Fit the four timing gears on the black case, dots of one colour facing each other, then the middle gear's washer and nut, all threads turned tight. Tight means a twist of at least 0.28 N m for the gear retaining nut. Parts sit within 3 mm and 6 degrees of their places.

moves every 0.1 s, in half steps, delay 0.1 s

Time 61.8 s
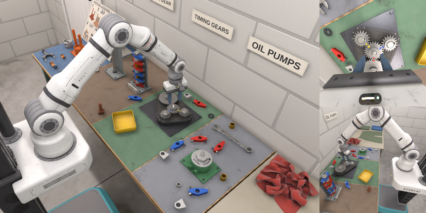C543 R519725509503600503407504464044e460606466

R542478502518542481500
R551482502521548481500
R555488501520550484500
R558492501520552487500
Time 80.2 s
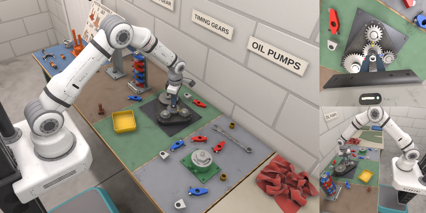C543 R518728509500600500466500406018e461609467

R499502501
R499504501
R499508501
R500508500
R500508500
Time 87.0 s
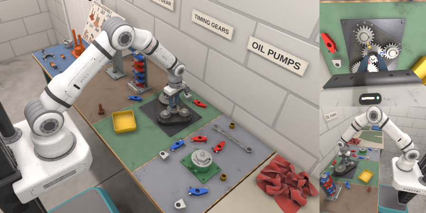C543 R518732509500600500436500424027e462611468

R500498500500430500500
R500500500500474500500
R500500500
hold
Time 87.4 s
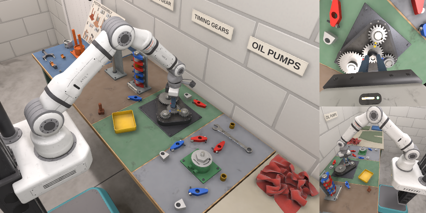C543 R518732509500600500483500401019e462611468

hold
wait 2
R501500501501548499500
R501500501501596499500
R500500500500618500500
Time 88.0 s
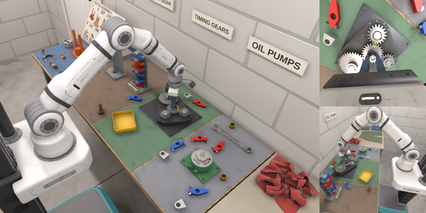C543 R518732509500600500471500404018e462611468

R500500500500618500500
R500500500501620499500
R500500500500620500500
R500500500500620500500
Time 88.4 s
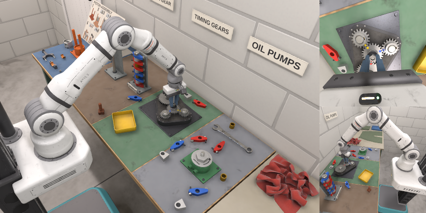C543 R518732509500600500408500460018e462611468

R500500500500620500500
R500500500500620500500
R499500499500618500500
R497500500500618500500
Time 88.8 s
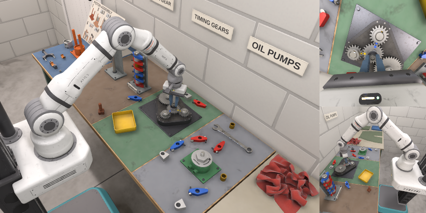C543 R518732509500600500411500545018e462611468

R497500500500620500500
R497500500500620500500
R497500500500620500500
R497500500500620500500
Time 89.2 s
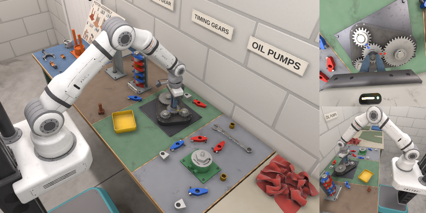C543 R518732509500600500466500594018e462611468

R499500501500618500500
R497500503500618500500
R497500503501620499500
R497500503501620499500
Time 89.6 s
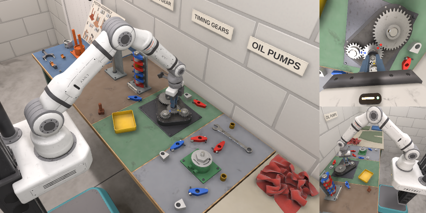C543 R518732509500600500559500581018e462611468

R497500503500620500500
R497500503500620500500
R498500504501618499500
R500500503501618499500
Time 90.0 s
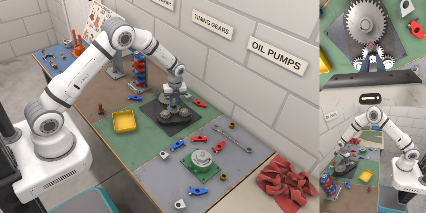C543 R518732509500600500600500506018e462611468

R500500503501612499510
R500500503501572499509
hold
R499500501500504500500
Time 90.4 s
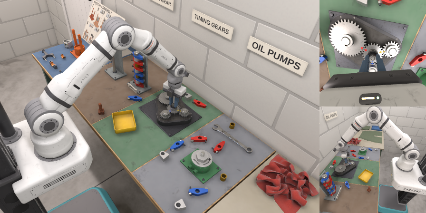C543 R518732509500600500578500438024e462611468

hold
hold
R500498500500450500500
R500498500500402500500
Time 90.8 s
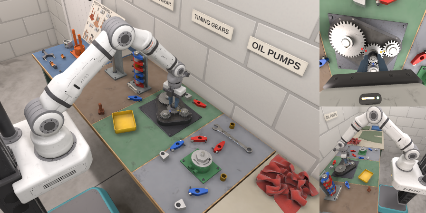C543 R518732509500600500579500439027e462611469

R500500500500382500500
R500500500500382500500
R500500500500382500500
R500498500500380500500
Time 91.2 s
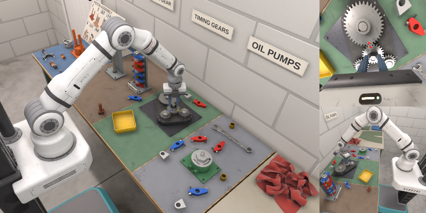C543 R518732509500600500598500519027e462611469

R499500499500380500500
R499500499500380500500
R501500499500380500500
R501498499500382500500
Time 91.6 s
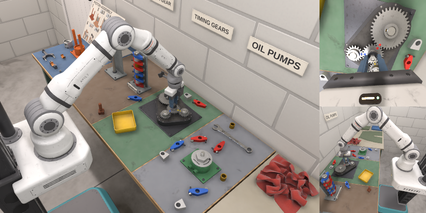C543 R518732509501600501548499588027e462611468

R500500500500382500500
R500500500499380499500
R500500500499380499500
R500498500499380501500
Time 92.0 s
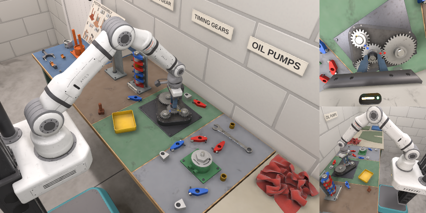C543 R518732509501600501464500593027e462611468

R500498500499380501500
R500500500500382500500
R497500500500382500500
R499500499500380500500
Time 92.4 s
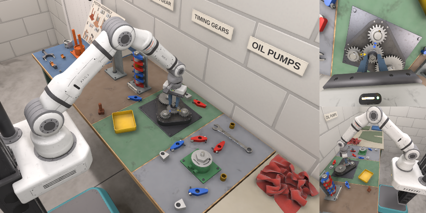C543 R518732509500600501406500533027e462611468

R500500500500380500500
R500500500500380500500
R500498500500380500500
R500498500500382500500
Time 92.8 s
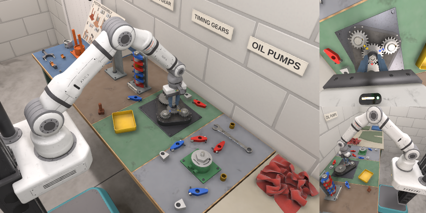C543 R518732509500600500415500448027e462611468

R500500500500382500500
R500500500500388500473
R500500500500428500500
hold
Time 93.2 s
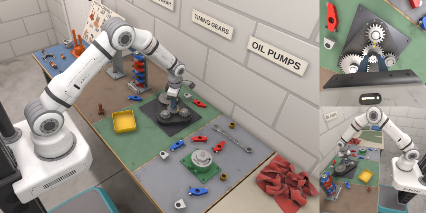C543 R518732509500600500479500402024e462611468

R500500500501496499500
hold
hold
R500500500500546500500
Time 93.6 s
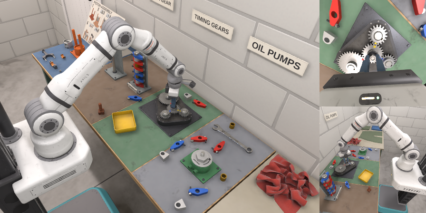C543 R518732509500600500484500401018e462611468

R500500500500590500500
R500500500500608500500
R500500500500610500500
R500500500500610500500
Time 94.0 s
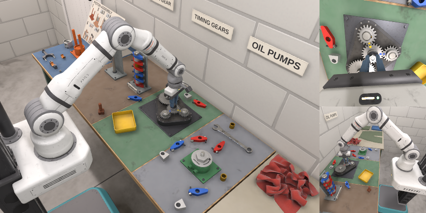C543 R518732509500600500430500429018e462611468

R500500500500610500500
R500500500500610500500
R500500500500612500500
R500500500500610500500
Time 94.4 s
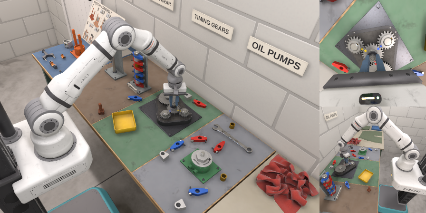C543 R518732509500600500400500501018e462611468

R499500501500610500500
R499500501500610500500
R499500501500610500500
R499500501500610500500
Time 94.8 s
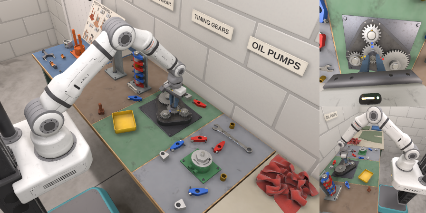C543 R518732509500600500432500573018e462611468

R499500501500610500500
R499500501500610500500
R499500501500612500500
R499500501500612500500
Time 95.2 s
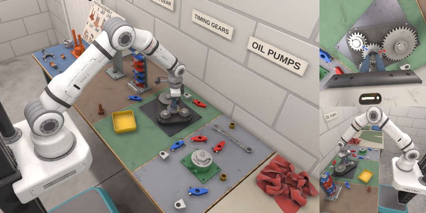C543 R518732509500600500506500600018e462611468

R499500501500610500500
R499500501500610500500
R499500501500610500500
R499500501500610500500
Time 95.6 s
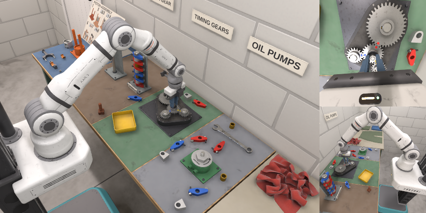C543 R518732509500600500576500565018e462611468

R499500501500610500500
R499500501500610500500
R499500501500610500500
R500500503500610500500
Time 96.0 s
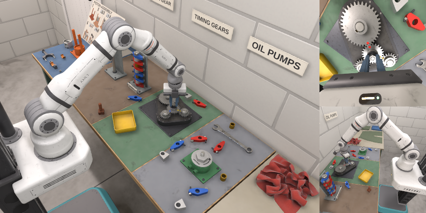C543 R518732509500600500599500490018e462611468

R500500503500604500510
R500500503500566500509
hold
R499500501500504500500
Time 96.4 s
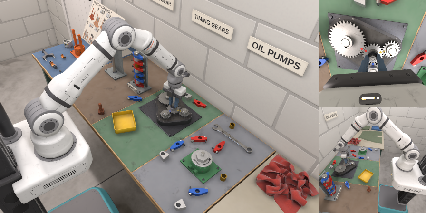C543 R518732509500600500577500436027e462611468

hold
hold
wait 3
R500500500500452500500
R500500500500406500500
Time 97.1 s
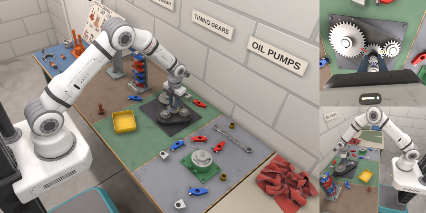C543 R518732509500600500576500435027e462611469

R500500500500388500500
R500498500500386500500
R499498499500386500500
R499500499500386500500
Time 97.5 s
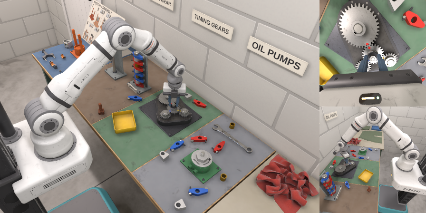C543 R518732509500600500600500504027e462611469

R500500500500386500500
R500500500500384500500
R500498500500384500500
R500498500500386500500
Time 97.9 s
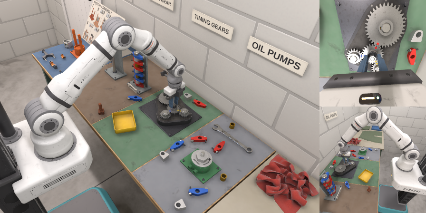C543 R518732509500600500564499577027e462611469

R501500499500386500500
R500500500500386500500
R500500500500386500500
R499500499499386499500
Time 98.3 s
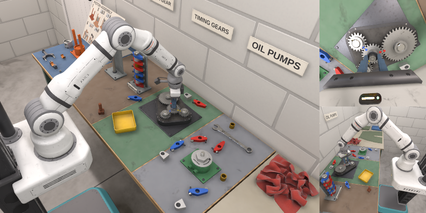C543 R518732509500600501496499600027e462611468

R499500499499386499500
R500498500500384500500
R500498500499384501500
R500500500500386500500
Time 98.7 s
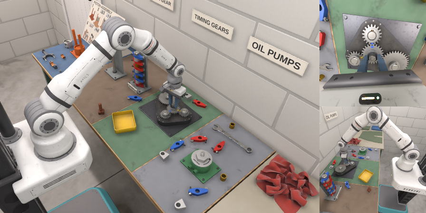C543 R518732509501600501417500555027e462611468

R500500500500386500500
R500500500500394500473
R500500500500432500500
R500500500500474500500
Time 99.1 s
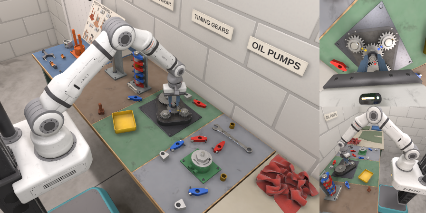C543 R518732509500600501401500486027e462611468

hold
hold
hold
R500498500500544500500
R500500500500588500500
